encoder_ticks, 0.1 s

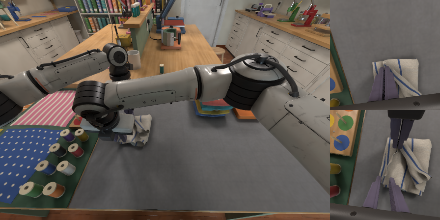R joints 94 -12 -96 85 -101 79 100, 400 170 848, 26 11 -96, 0 -99 -12, 22. L joints 84 28 -82 79 90 -98 -130, 508 151 846, -12 -1 -99, 0 -100 1, 2. Torso joints 286. Base. Head 0 46. Camera 151 0 1256, 70 0 -72, 0 -100 0
3116,1913,956,3017,893,2947,3187,22,3002,2369,1120,2942,3068,930,573,2,286,0,0,2048,2047,2568

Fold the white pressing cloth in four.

3117,1913,958,3017,895,2949,3186,22,3001,2369,1119,2942,3067,930,573,0,286,0,0,2048,2047,2570
